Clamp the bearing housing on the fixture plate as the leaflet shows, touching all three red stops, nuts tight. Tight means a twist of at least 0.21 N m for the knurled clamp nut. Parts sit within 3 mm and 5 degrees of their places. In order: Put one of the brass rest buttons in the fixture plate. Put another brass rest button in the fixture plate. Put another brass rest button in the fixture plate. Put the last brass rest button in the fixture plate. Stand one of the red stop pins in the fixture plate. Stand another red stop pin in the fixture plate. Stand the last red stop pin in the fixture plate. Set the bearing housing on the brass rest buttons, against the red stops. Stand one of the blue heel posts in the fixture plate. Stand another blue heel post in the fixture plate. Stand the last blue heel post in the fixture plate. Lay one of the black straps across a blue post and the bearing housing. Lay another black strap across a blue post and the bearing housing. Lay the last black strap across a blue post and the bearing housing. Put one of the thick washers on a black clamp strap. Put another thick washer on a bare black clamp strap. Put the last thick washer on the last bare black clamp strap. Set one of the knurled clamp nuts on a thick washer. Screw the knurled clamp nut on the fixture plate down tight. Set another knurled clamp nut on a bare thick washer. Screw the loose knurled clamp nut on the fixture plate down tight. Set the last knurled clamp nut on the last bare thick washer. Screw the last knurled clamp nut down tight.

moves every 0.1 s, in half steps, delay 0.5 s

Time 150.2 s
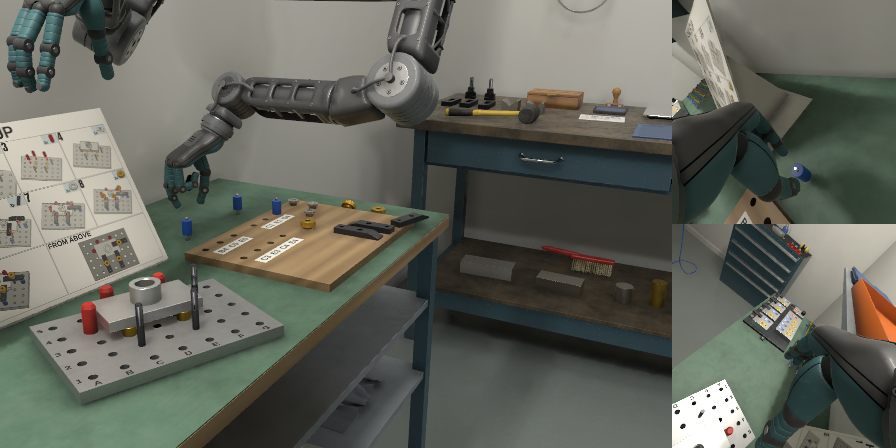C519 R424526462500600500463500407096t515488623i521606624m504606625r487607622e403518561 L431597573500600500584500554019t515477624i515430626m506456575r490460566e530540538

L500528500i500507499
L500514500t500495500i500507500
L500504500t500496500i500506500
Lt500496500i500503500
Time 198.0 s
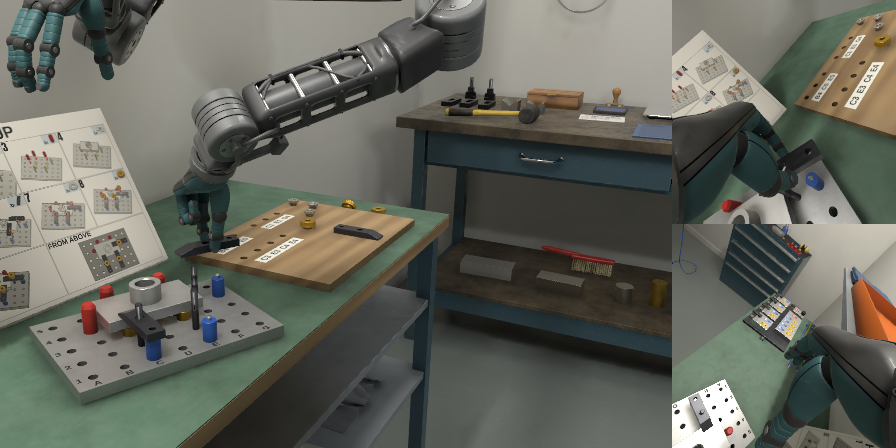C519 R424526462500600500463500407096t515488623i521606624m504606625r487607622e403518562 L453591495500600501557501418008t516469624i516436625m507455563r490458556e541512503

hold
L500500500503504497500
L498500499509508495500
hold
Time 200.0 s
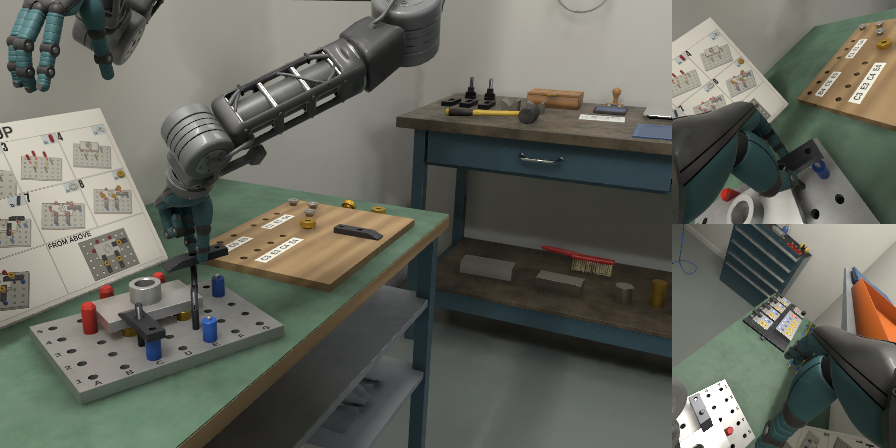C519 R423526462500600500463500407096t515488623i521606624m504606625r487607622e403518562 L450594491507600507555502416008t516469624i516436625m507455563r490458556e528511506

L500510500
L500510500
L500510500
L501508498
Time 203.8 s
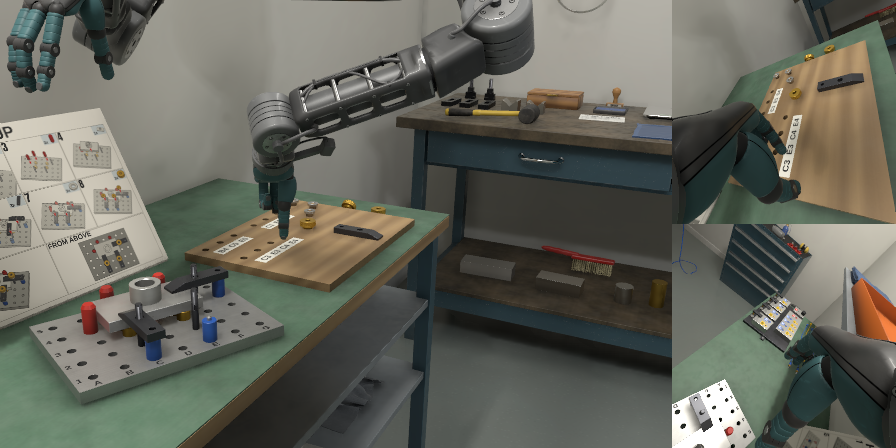C519 R424526462500600500463500407096t515488623i521606624m504606625r487607622e403518562 L483595533500600502505502400023t515480624i515426625m506457574r490459565e563513506

L564502585498534501500
L560510578498532499500
L553520568499528498500
L536530544500518500500e494514508
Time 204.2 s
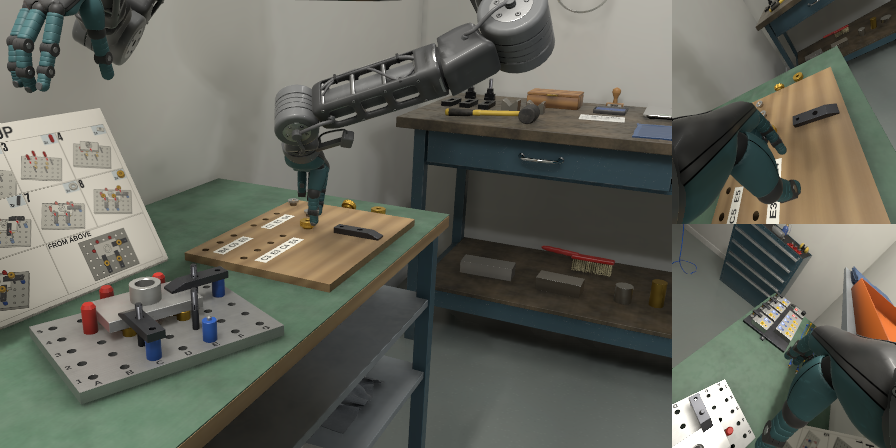C519 R424526462500600500463500407096t515488623i521606624m504606625r487607622e403518562 L496595549500600501483501401023t515480624i515426625m506457574r490459565e567513507

L516532520500508500500
L505522503
hold
hold
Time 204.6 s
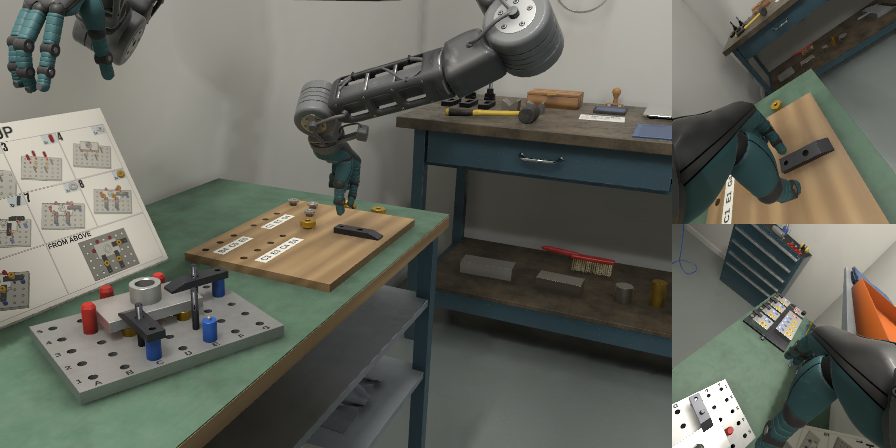C519 R424526462500600500463500407096t515488623i521606624m504606625r487607622e403518562 L509597566500600500460500408023t515480624i515426625m506457574r490459565e571515510

hold
L501510504500502500500
L502522508
L505532509502504499500
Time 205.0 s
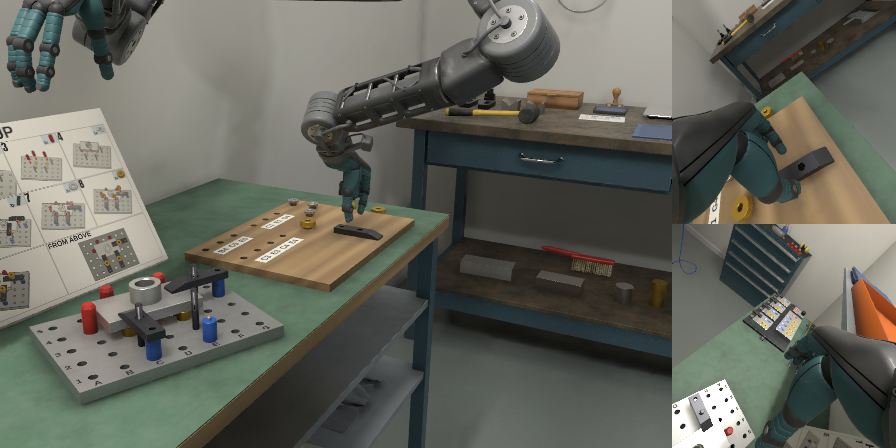C519 R423526462500600500463500407096t515488623i521606624m504606625r487607622e403518561 L512602570500600500455499411023t515480624i515426625m506457574r490459565e570517511

L504536507t500495500i500505500
L501532504
L501522502i500505500
L500512500t500496500i500505500
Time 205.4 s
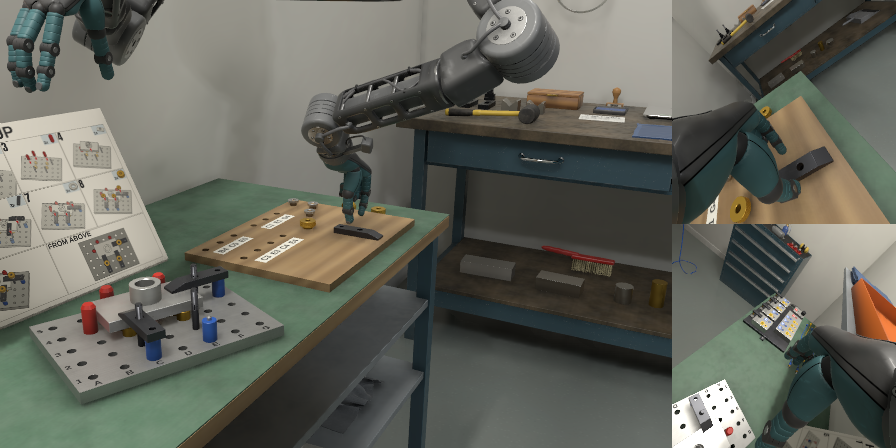C519 R424526462500600500463500407096t515488623i521606624m504606625r487607622e403518561 L513603570500600500454500411023t515480624i515426625m506457574r490459565e570518511

Li500505500
L499502498t500496500i500505500
Lt500501500i500506500
Li500506500
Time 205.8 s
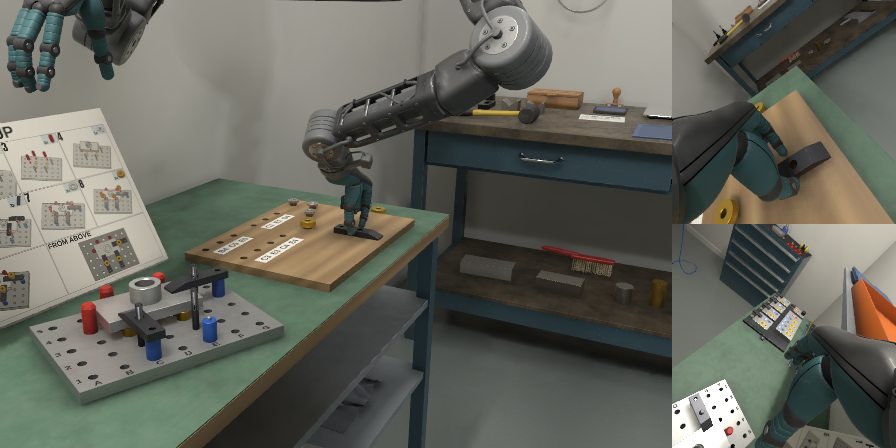C519 R424526462500600500463500407096t515488623i521606624m504606625r487607622e403518561 L513610572500600500453500412017t515476624i515430625m506457574r490459565e568521513

Li501507500
Li501508499
Li501509499
Lt500497499i501507498
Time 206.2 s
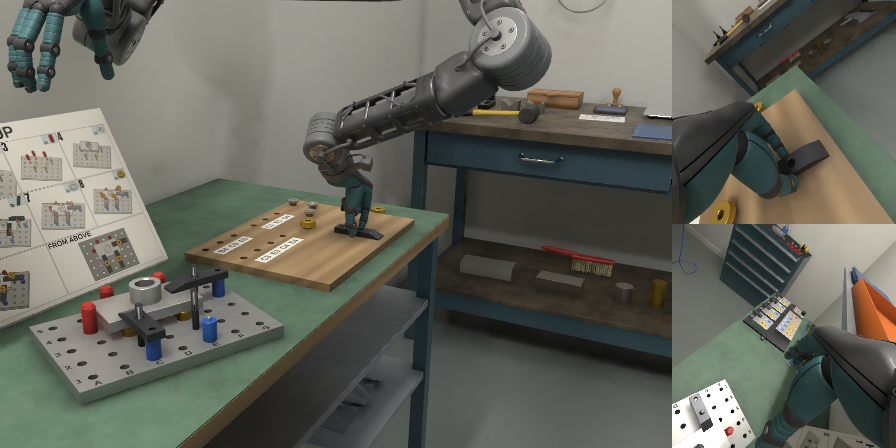C519 R424526462500600500463500407096t515488623i521606624m504606625r487607622e403518562 L514610572500600501453501412013t515473624i515433626m506457574r490459565e568521514

Lt501485496i503517494m500500498r500500499
Lt503473491i505527488m500500497r500500497
Lt503468488i506531485m500500497
Lm500500497r500500497
Lt503470489m500500497r500500497
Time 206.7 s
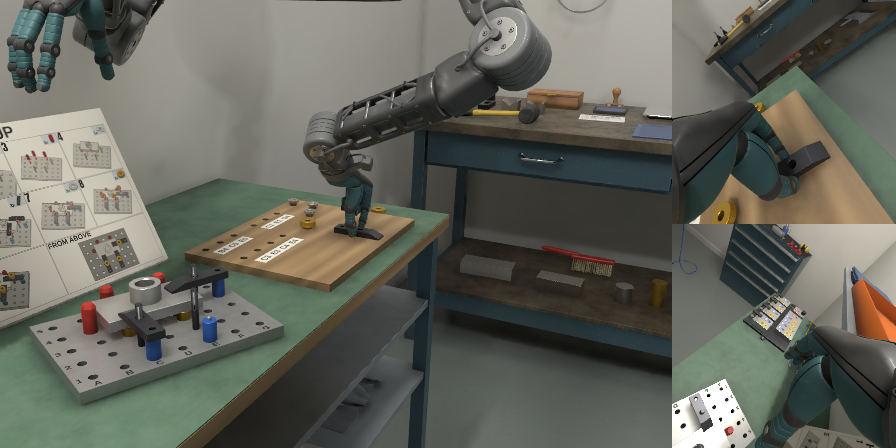C519 R424526462500600500463500407096t515488623i521606624m504606625r487607622e403518562 L514610572501600501453501412013t515476624i515438627m506457574r490459565e568521514

Lt504470489m500500497
Lm500500497r500500497
L498490494
L495472491m500500497r500499497
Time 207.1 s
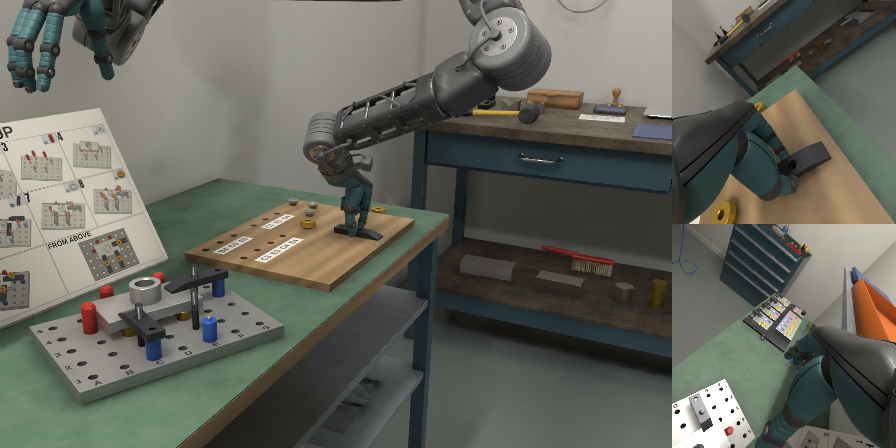C519 R424526462500600500463500407096t515488623i521606624m504606625r487607622e403518562 L513610572500600501453501412010t515473624i516440626m507456572r490459563e568521514

L488460481500488500500
L480460466500472500500m500500497
L475472455500464500500r500499499
L473482450500462500500
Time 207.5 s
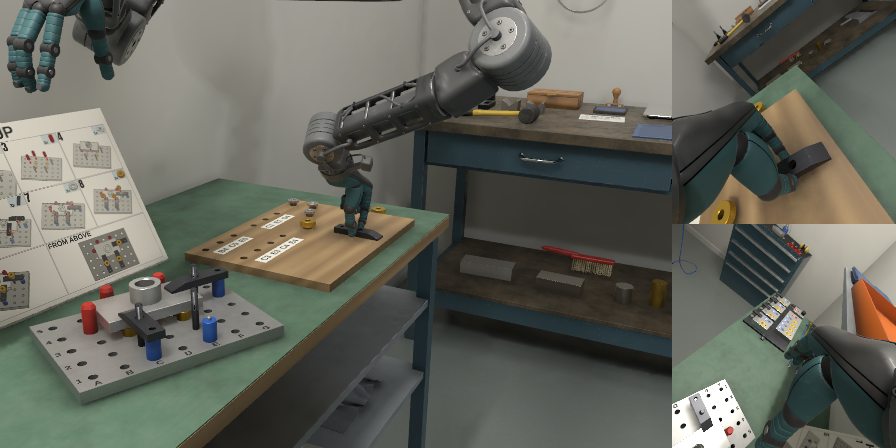C519 R424526462500600500463500407096t515488623i521606624m504606625r487607622e403518562 L513610572500600501453501412010t514473624i516440626m507456568r490459560e568521514

L470490448500462500500m500499498
L470492448500460500500
L470494446500460500500
L470492448498462501500
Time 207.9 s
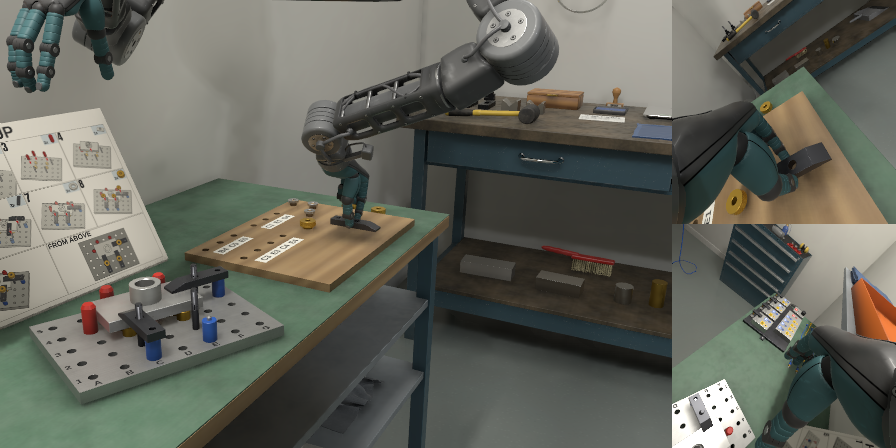C519 R423526462500600500463500407096t515488623i521606624m504606625r487607622e403518561 L511604568500600501461501408010t514473624i516440626m507456565r490458557e571518512

L472492448498462501500
L472492448501462502500
L472494448501462502500e510488497
L470492446498462501500
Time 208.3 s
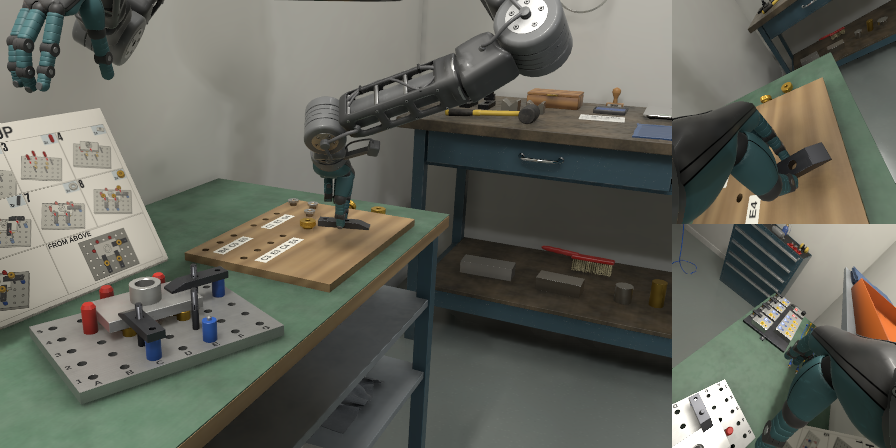C519 R424526462500600500463500407096t515488623i521606624m504606625r487607622e403518562 L505601557501600501488501401011t514473624i516440626m507455563r490458556e576515511

L468492447498462501500
L470492448500460500500t505469489r499499499
L473492450500460500500
L472492448498462501500
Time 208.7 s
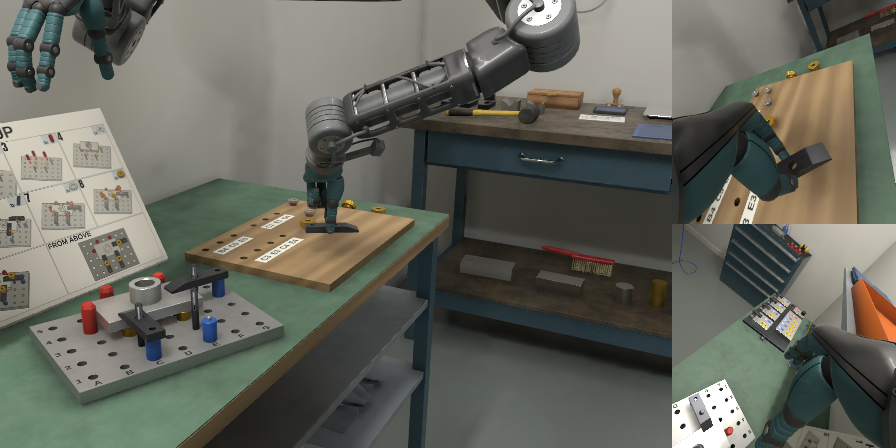C519 R424526462500600500463500407096t515488623i521606624m504606625r487607622e403518562 L498600545500600501520501402011t514473624i516440626m507455562r490458556e579512511

L472492448498462501500
L470492448500462500500
L470492448500462500500
L470492448499462502500
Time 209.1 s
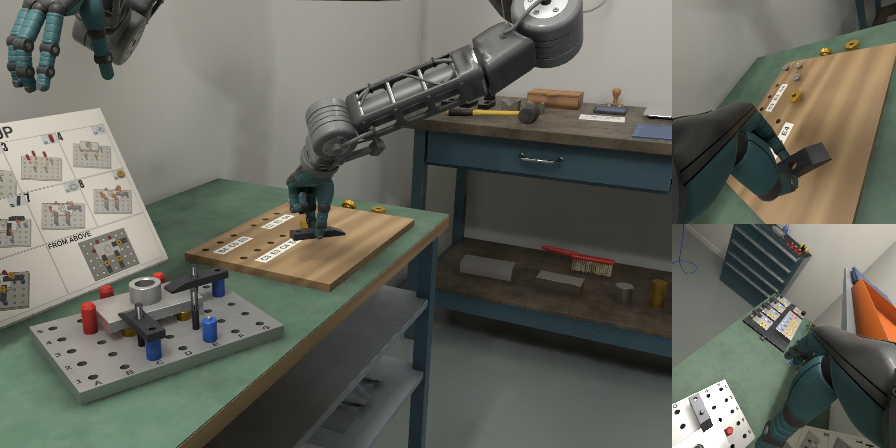C519 R424526462500600500463500407096t515488623i521606624m504606625r487607622e403518562 L492599536500600501543501410011t515473624i516440626m507455562r490457556e580511511

L472492448499462502500e498496494
L472492448498462501500e494496493
L470490446498462501500e492498494
L470492448500462500500e491500496
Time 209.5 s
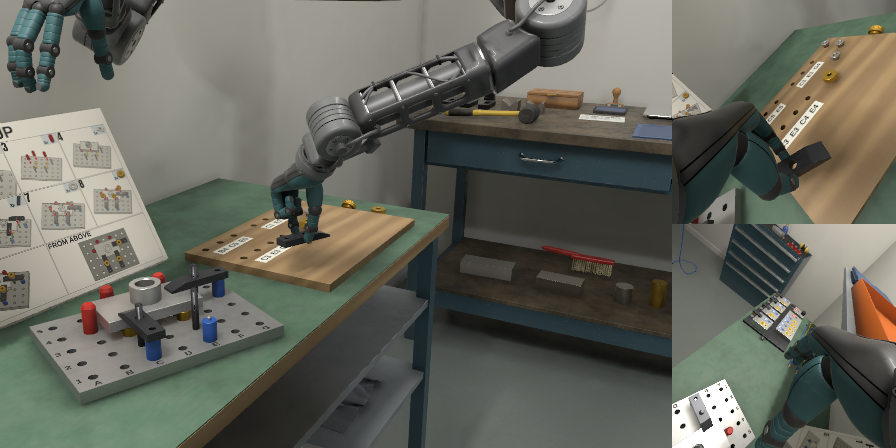C519 R424526462500600500463500407096t515488623i521606624m504606625r487607622e403518562 L487597525500600501566500425010t515473624i516440626m507455562r489457556e581511511

L471494450500462500500e491502496
L471492450498462501500e488502495
L470492448498460501500
L470490446500460500500
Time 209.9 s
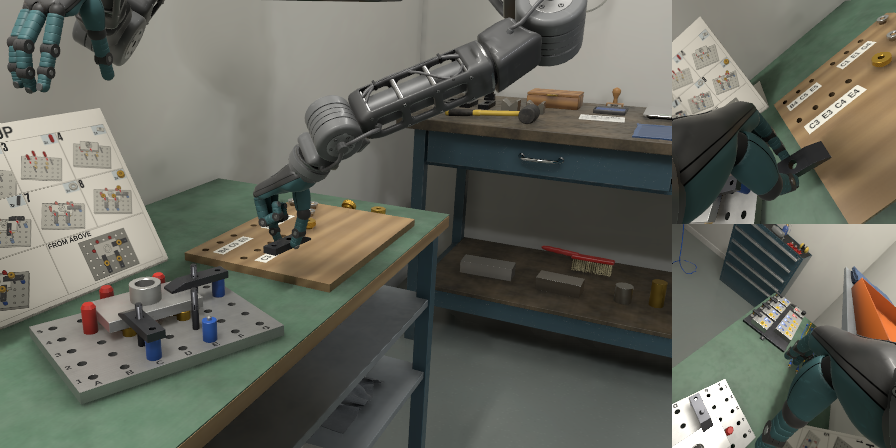C519 R424526462500600500463500407096t515488623i521606624m504606625r487607622e403518562 L480596514500600500584500446010t515473624i516440626m507455562r489457556e580511510

L470492448500462500500
L470492448499462502500
L473492450498462501500
L473492450500462500500
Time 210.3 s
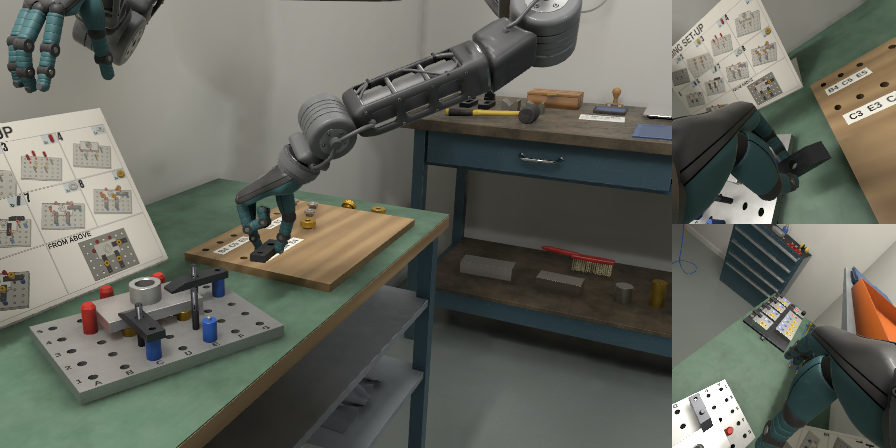C519 R424526462500600500463500407096t515488623i521606624m504606625r487607622e403518562 L474595503500600500596500472010t515473624i516440626m507455562r489457556e578511510

L470492448500462500500
L470492448498460501500
L470492448498460501500
L471492450500462500500
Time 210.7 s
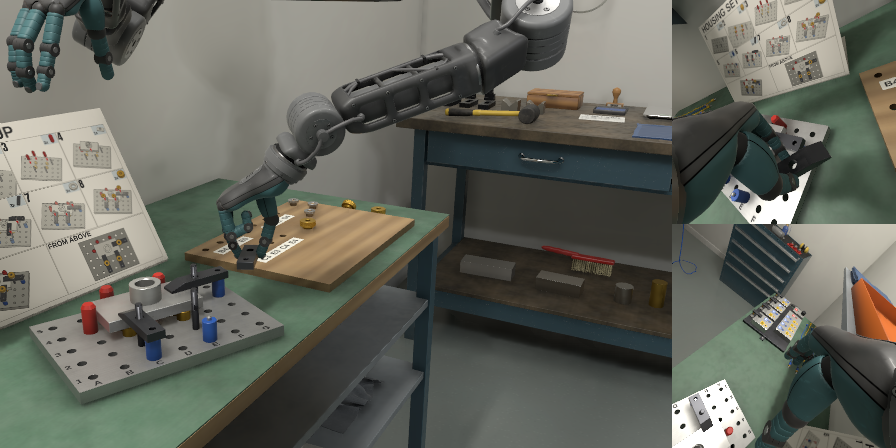C519 R423526462500600500463500407096t515488623i521606624m504606625r487607622e403518561 L468593492500600500600500500010t515473624i516440626m507455562r489457556e574513509

L471494450500462500500
L470494448498462501500
L476504459498468501500
L483516471498480501500
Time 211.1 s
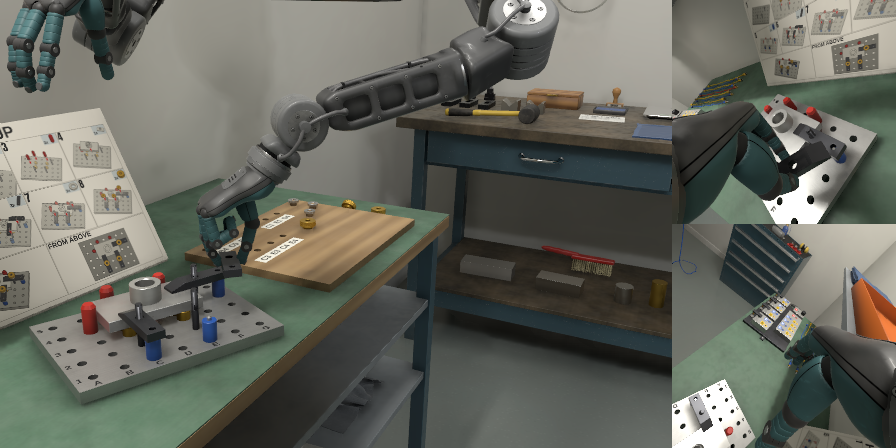C519 R424526462500600500463500407096t515488623i521606624m504606625r487607622e403518561 L461592480500600500595500531010t515473624i516440626m507455562r489457556e567517510

L494518485499490498500
L498508494
hold
hold
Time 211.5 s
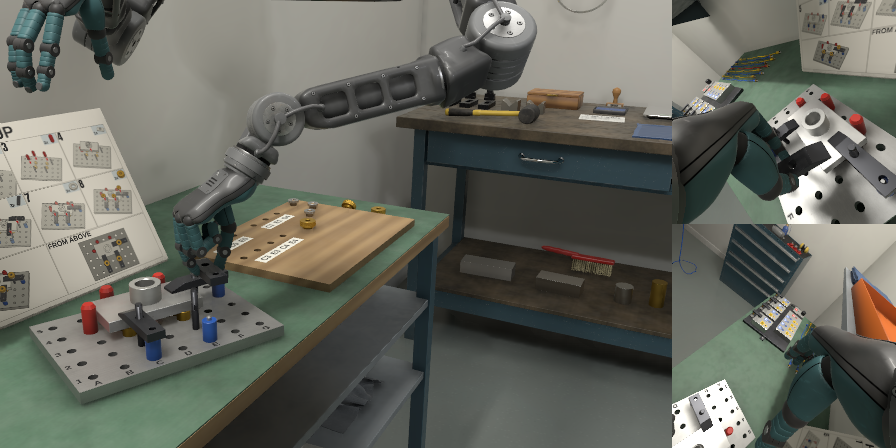C519 R424526462500600500463500407096t515488623i521606624m504606625r487607622e403518561 L455591471500600500585500553010t515473624i516440626m507455562r489457556e560520511

hold
L499502498501500504500
L501504496502500506500
L503506495502500506500
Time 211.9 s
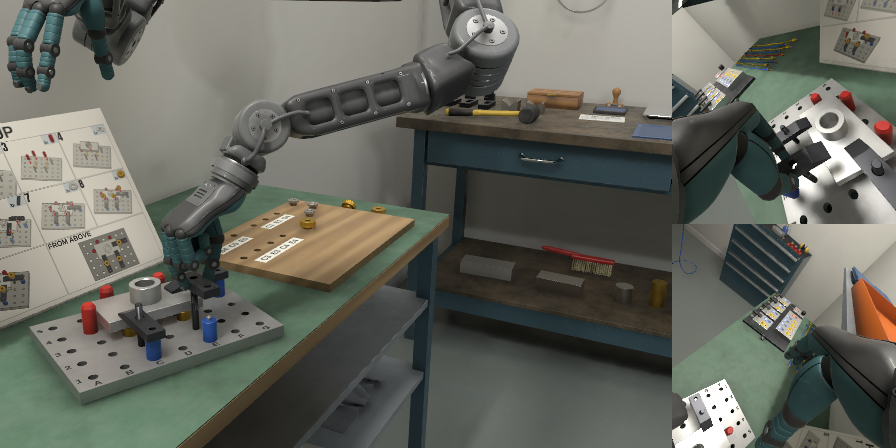C519 R424526462500600500463500407096t515488623i521606624m504606625r487607622e403518561 L453593467500600500579500561010t516473624i516440626m507455562r489457556e556522512

L501506498
L500508500
L498510501
L498510501
L500510500
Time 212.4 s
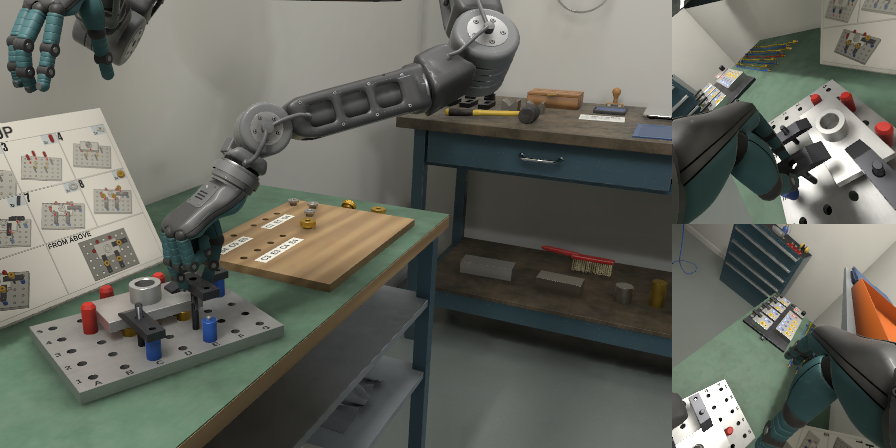C519 R424526462500600500463500407096t515488623i521606624m504606625r487607622e403518561 L453594466498600500579501561010t516473624i516440626m507455562r489457556e556522512

L499510498
L499510498
L500508500e497496497
L500508500
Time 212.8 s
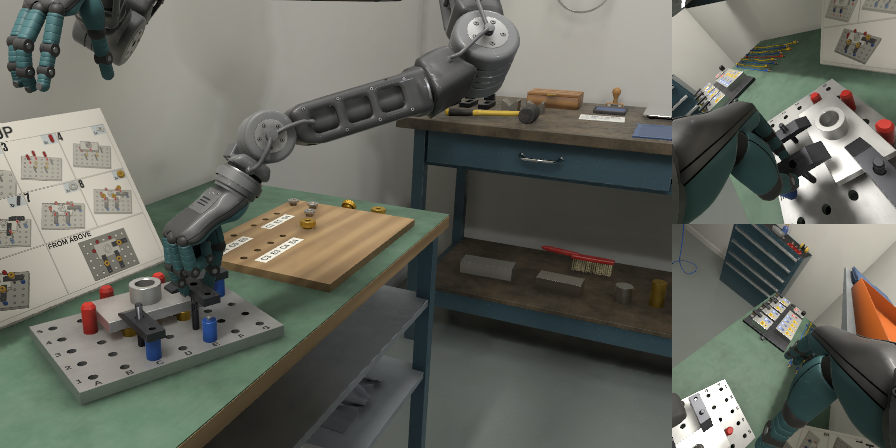C519 R424526462500600500463500407096t515488623i521606624m504606625r487607622e403518561 L453596466497600501579502561010t516473624i516440626m507455562r489457556e556523512

L501508498
L500510500
L500510500
L500510500
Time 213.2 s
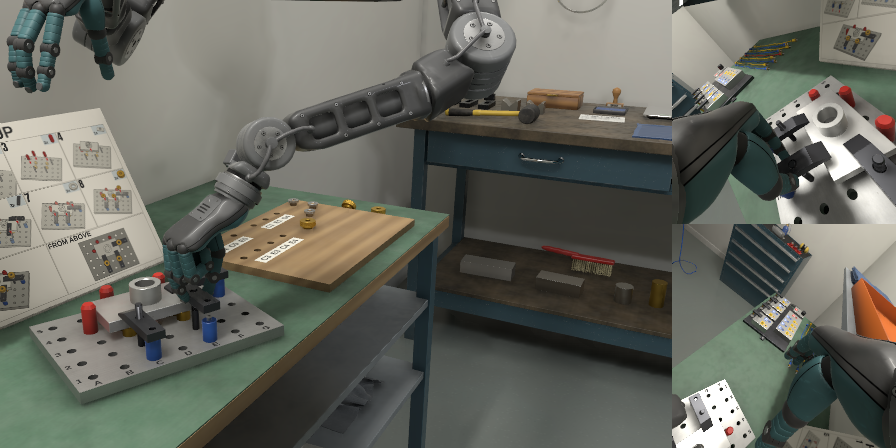C519 R424526462500600500463500407096t515488623i521606624m504606625r487607622e403518561 L453598466497600501579502561011t516473624i516440626m507455562r489457556e555524513

L500508500
L500508500
L500506500
hold
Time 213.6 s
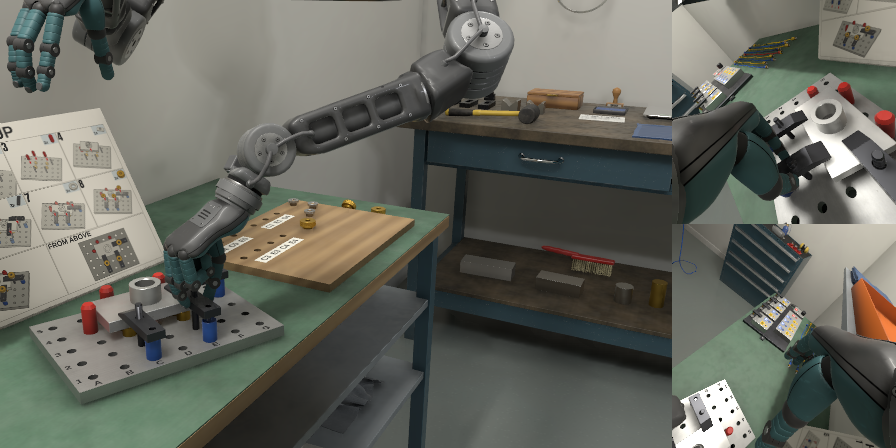C519 R424526462500600500463500407096t515488623i521606624m504606625r487607622e403518562 L453600466497600501579502561010t516473624i516440626m507455562r489457556e554523513

hold
Lt502479493i503520492
L500500500t501495499i501505499
Lt500502500i500499500
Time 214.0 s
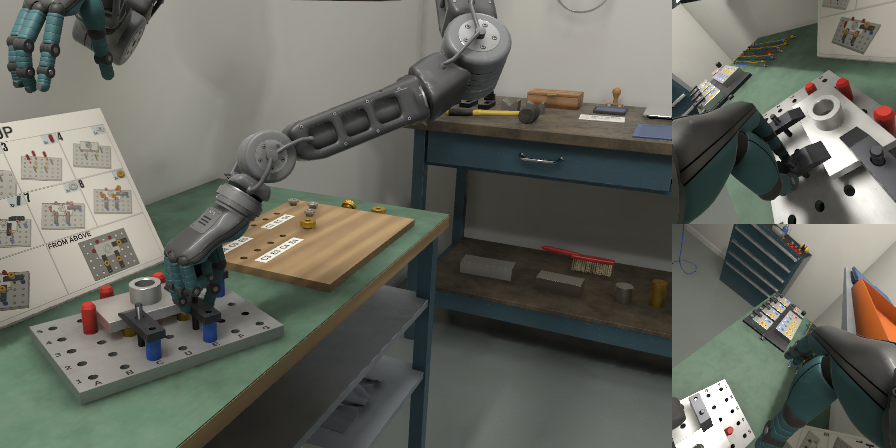C519 R424526462500600500463500407096t515488623i521606624m504606625r487607622e403518562 L453602466497600501579502561010t516473624i516440626m507455562r489457556e553524513

Lt500503500i500497500
L500500500t500506500i500492500m500500501r500501501
L500496500t500507500i500489499m500501505r500502505
L502482499t500504500i500492499m500501504r501503506
L503466503t500499500i500497500m500500506r501502507
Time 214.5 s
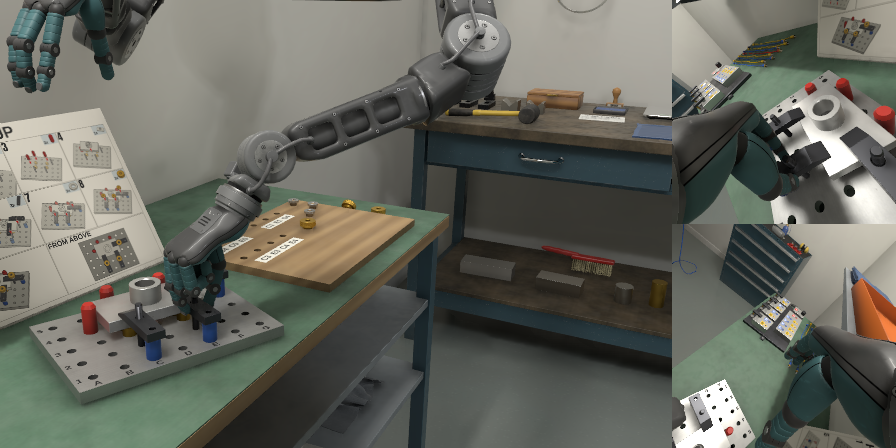C519 R424526462500600500463500407096t515488623i521606624m504606625r487607622e403518562 L453602466497600501579502561011t516474624i515439626m507455562r489457556e553524513

L506444519500498500500m499500506r501501505
L510436543502496499500t500497500m499500507r500500504
L519454574502492499500t499499500i499500500r500500503
L526482597499492498500m500500502
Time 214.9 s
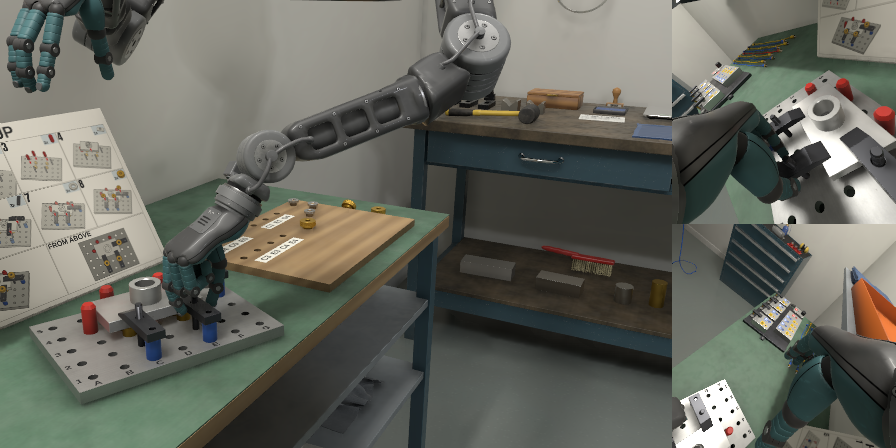C519 R424526462500600500463500407096t515488623i521606624m504606625r487607622e403518562 L453602466497600501579502561021t515479624i516432626m507456564r489458557e553524513

L528500611499490498500m500500501e548520536
L528502613501490498500
L528502611502490499500
L528502611500492500500
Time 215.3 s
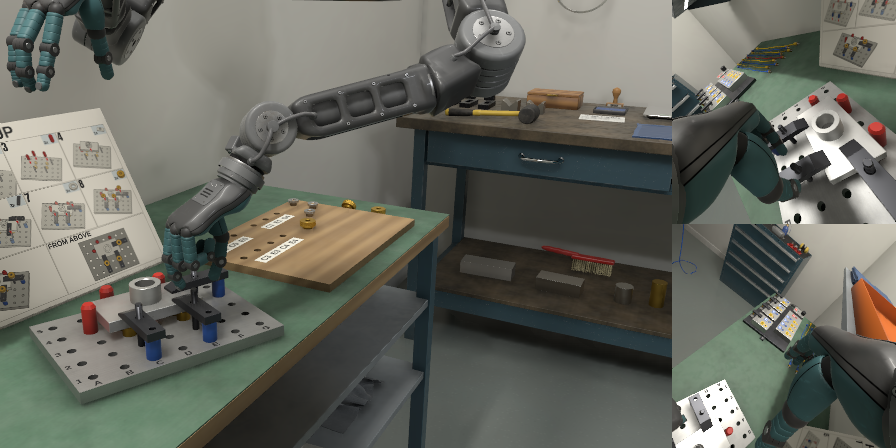C519 R423526462500600500463500407096t515488623i521606624m504606625r487607622e403518562 L454592470497600501578502562021t516479624i516428626m506456572r490460564e559522513

L528504613499492498500
L528502611501492498500e525520545
L528502611501490498500e523518543
L530502610499490498500e520520546
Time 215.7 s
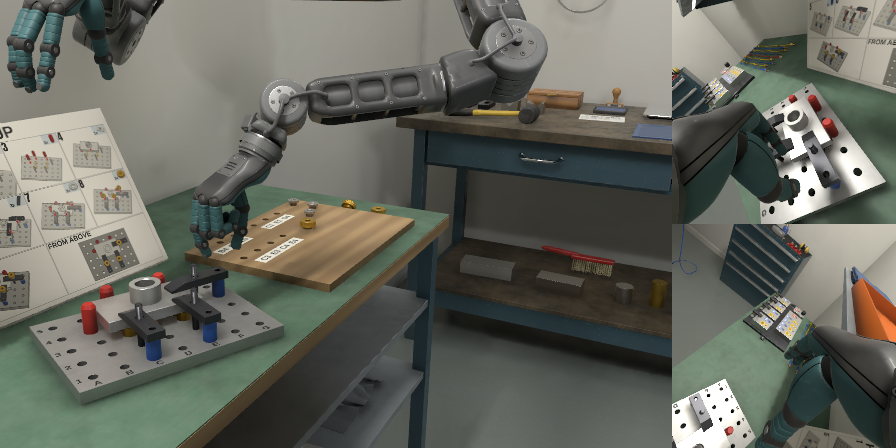C519 R424526462500600500463500407096t515488623i521606624m504606625r487607622e403518562 L461589494498600501573501568021t515478624i515428626m506457574r490460566e572528522

L528502611499490498500e517522553
L528502611500492500500e516520556
L528500611500492500500e512518557
L528502613499492498500e510518557
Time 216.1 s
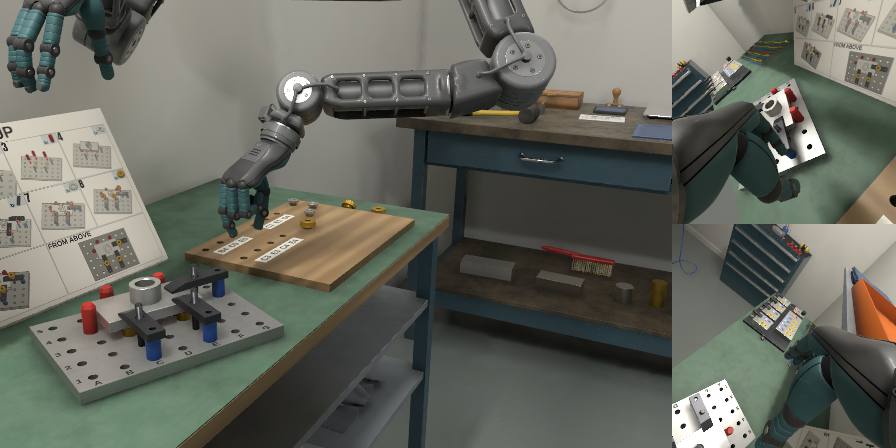C519 R424526462500600500463500407096t515488623i521606624m504606625r487607622e403518562 L466589514498600501569501572021t515478624i515428626m506457574r490460566e576531530

L528500613501490498500e507516560
L528502611501490498500e506514563
L528502611500490500500e506514563
L528502613500492500500e504512563
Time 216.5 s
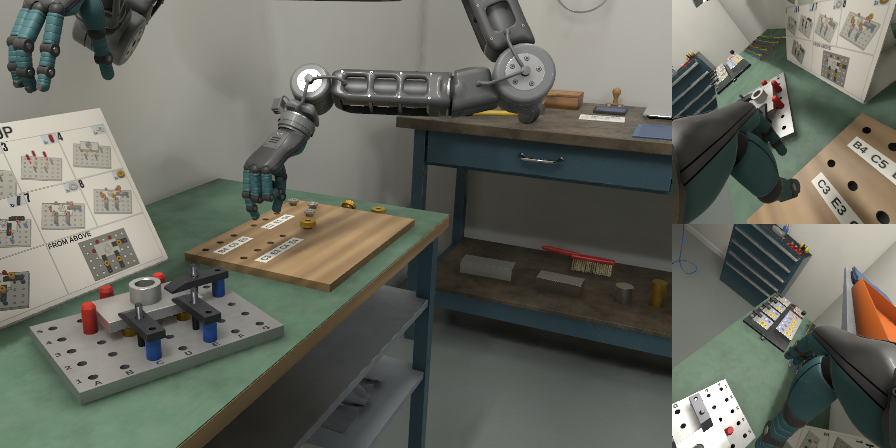C519 R423526462500600500463500407096t515488623i521606624m504606625r487607622e403518561 L473589540498600500563501578021t515478624i515428626m506457574r490460566e581536544

L530500612499492498500e502510566
L530500610499490498500e501506566
L528502611500490500500e499504567
L527506607500492500500e497502563
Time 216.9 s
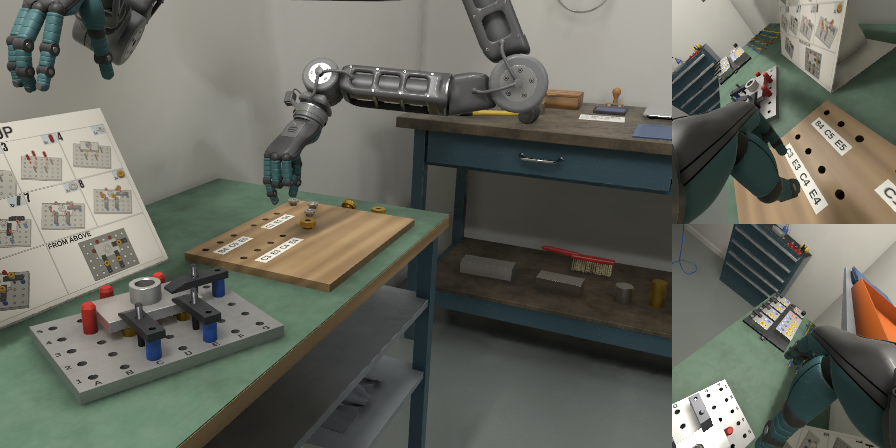C519 R424526462500600500463500407096t515488623i521606624m504606625r487607622e403518562 L479589560499600501558500582021t515478624i515428626m506457574r490460566e582539553

L523532585499492498500e494502550
L516558556499494498500
L507562525500496500500
L504548507502498499500
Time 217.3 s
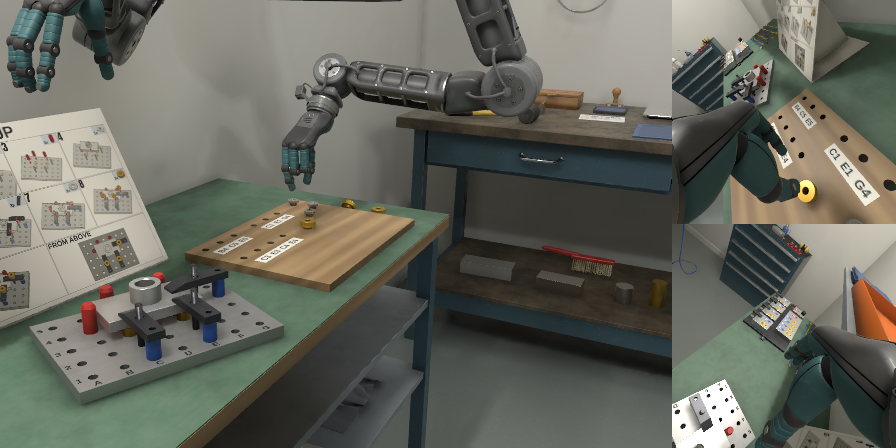C519 R424526462500600500463500407096t515488623i521606624m504606625r487607622e403518561 L485589583500600500552500586021t515478624i515428626m506457574r490460566e583541567

L502526499
hold
hold
hold
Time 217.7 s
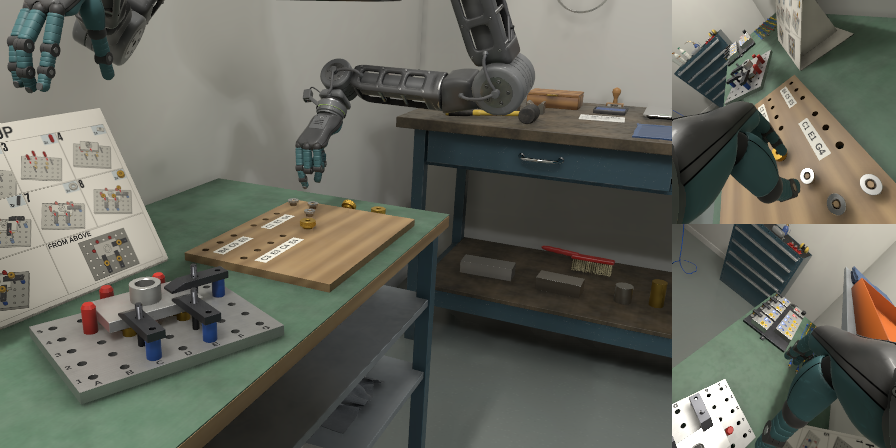C519 R424526462500600500463500407096t515488623i521606624m504606625r487607622e403518561 L489595601500600500546500589021t515478624i515428626m506457574r490460566e582541578

L496506493
L494516487
L492526486
L494530487499500502500t500496500i500506500
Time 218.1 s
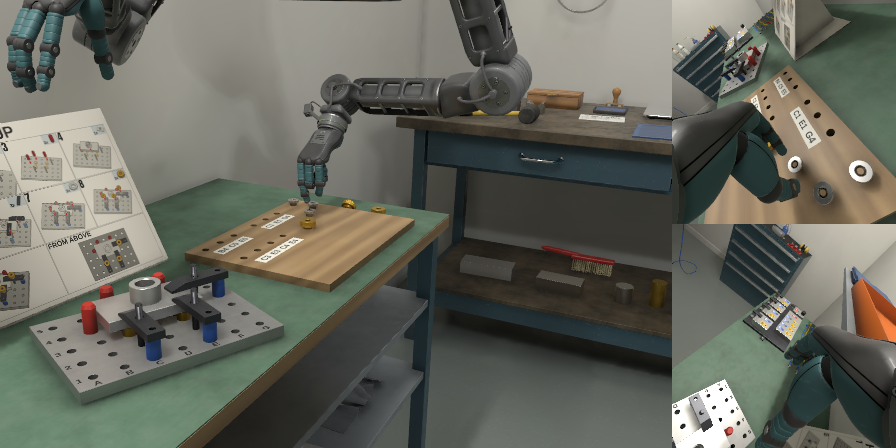C519 R424526462500600500463500407096t515488623i521606624m504606625r487607622e403518561 L490602602500600500546499589021t515478624i515428626m506457574r490460566e581541579

L496526493
L499520498t500496500i500506500
L500510500t500496500i500507499
Li500506499
Lt500497500i501506500
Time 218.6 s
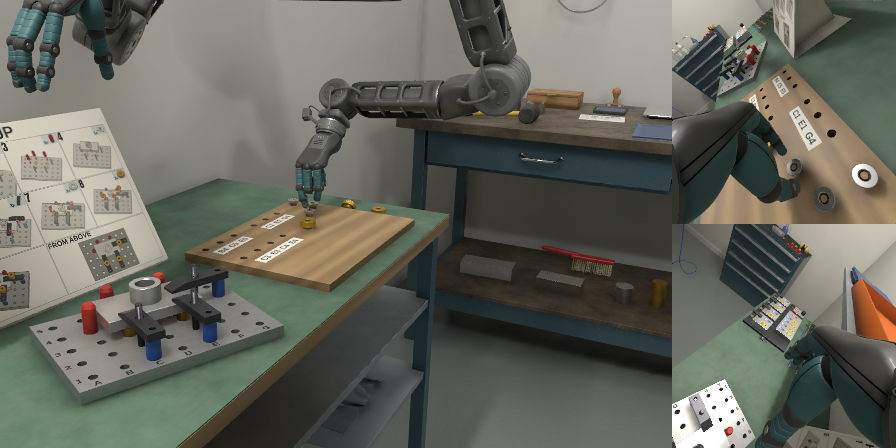C519 R424526462500600500463500407096t515488623i521606624m504606625r487607622e403518562 L489605600500600500546500589021t515478624i515428626m506457574r490460566e580542578

L500500500t500499500i500502500
Lt501494498i501506498m500500499r500500498
Lt501489497i501509496m500500497r500500497
L500498500t501489497i501510497
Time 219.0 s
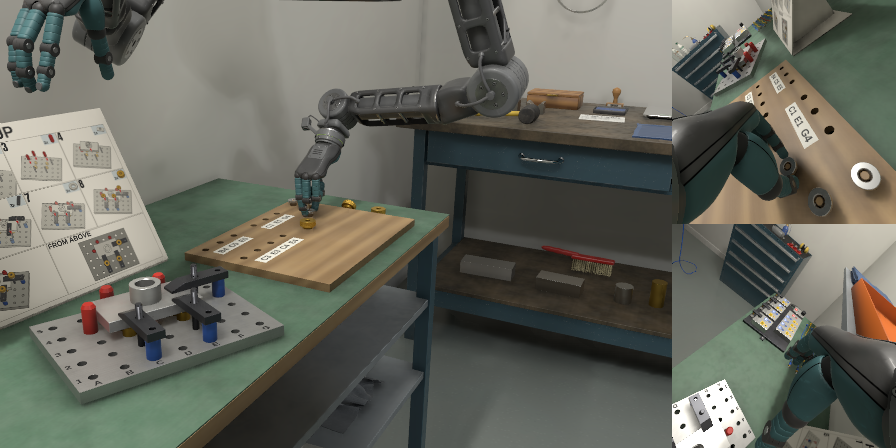C519 R423526462500600500463500407096t515488623i521606624m504606625r487607622e403518562 L488609599499600500546501589013t515474624i515435626m506457574r490460566e579542577

L499480496t501489497m500500497r500500497e500500494
L495462489m500500497r500500497e503500489
L485448463500504500500m500500497
L475446436500508500500t501490498m500500497r500500497
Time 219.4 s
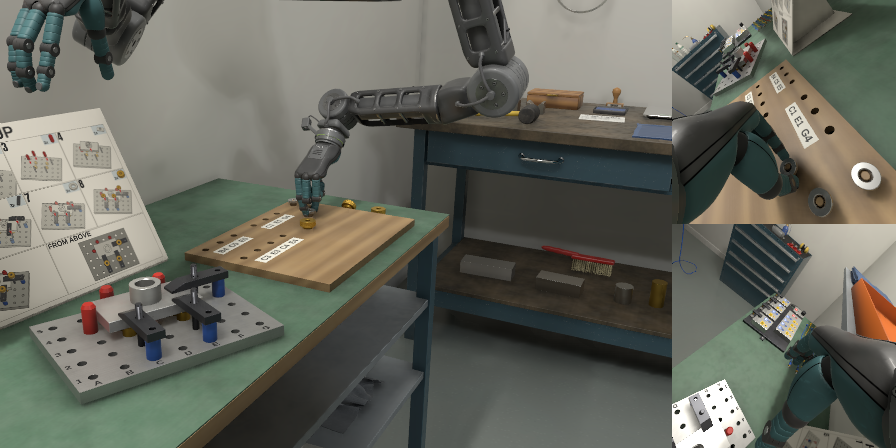C519 R424526462500600500463500407096t515488623i521606624m504606625r487607622e403518562 L488609599499600500546501589011t515473624i515438625m506456574r490460565e579542577

L467460408499510498500
L462478397499510498500m500500497r500499497e493500440
L460488391500510500500e489500432
L460490389500510500500e489496432
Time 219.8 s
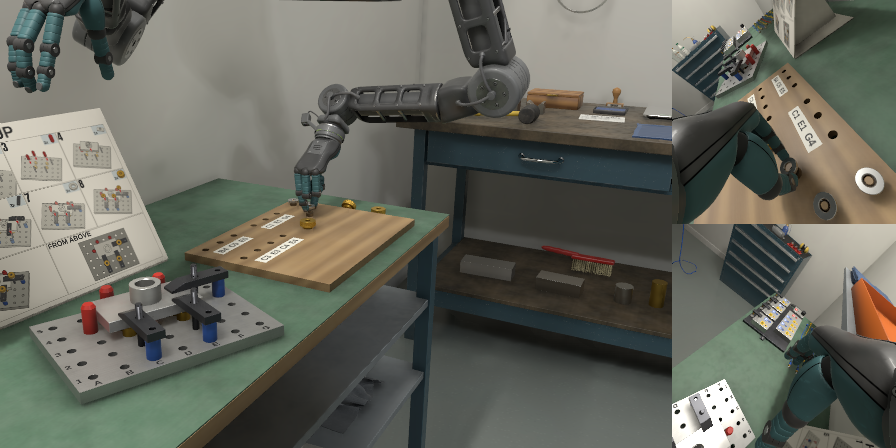C519 R424526462500600500463500407096t515488623i521606624m504606625r487607622e403518562 L488605598499600500546501589009t515472624i515438625m506456570r490460562e580542576

L460490389500510500500i502510497m500500497r500499498e488496437
L460488391501512502500e486492437
L462490390500512500500e486490437
L462488390500510500500t502490498m500499499r499499499e482488439
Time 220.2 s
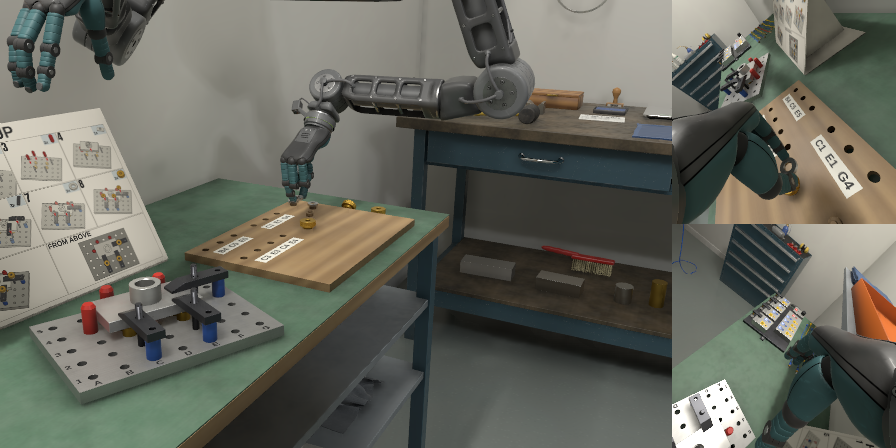C519 R424526462500600500463500407096t515488623i521606624m504606625r487607622e403518562 L482597581500600500551500586009t515471624i515438625m506456567r490460559e580542567

L460488391500510500500e478486440
L460488391500510500500e478484440
L461490388500510500500e476482440
L462488390501510502500e475482443
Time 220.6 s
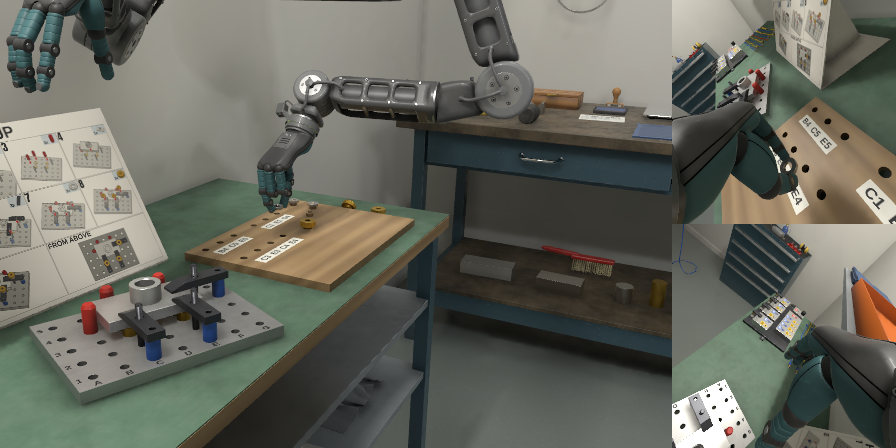C519 R423526462500600500463500407096t515488623i521606624m504606625r487607622e403518562 L473595559500600500558500581009t515471624i516438625m506456564r490458556e577541553

L462488390501512502500e474480445
L462488390500512500500e470478446
L460488391500510500500e464474448
L460488391500510500500e463474450
